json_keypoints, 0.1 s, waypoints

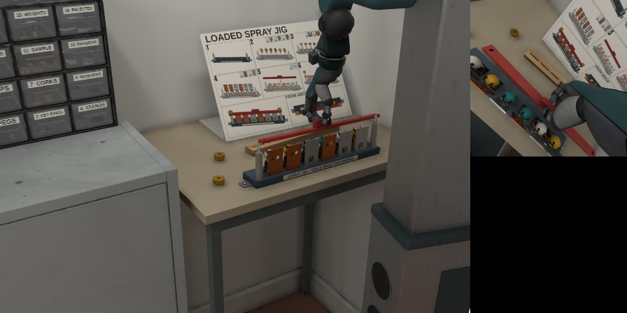R 374 36 94, -45 -18 -87, 83 27 -49, 7, tips 19 56 115, 23 77 103, 5 79 108. Base. Camera -722 516 551, 89 -20 -42, -23 -97 -2
{"arm": {"points": [427.9, 58.0, 198.9, 362.3, 32.4, 100.8, 384.7, 39.6, 87.6], "thumb": [19.0, 56.1, 115.3], "index": [23.2, 77.4, 102.5], "middle": [4.5, 78.5, 107.8]}, "base": [0.0, 0.0, 0.000]}

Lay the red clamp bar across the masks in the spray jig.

{"arm": {"points": [404.5, 69.0, 227.1, 341.8, 44.3, 127.3, 358.4, 49.6, 117.5], "thumb": [21.6, 67.6, 106.7], "index": [23.0, 73.1, 100.8], "middle": [4.5, 76.1, 107.3]}, "base": [0.0, 0.0, -0.001]}
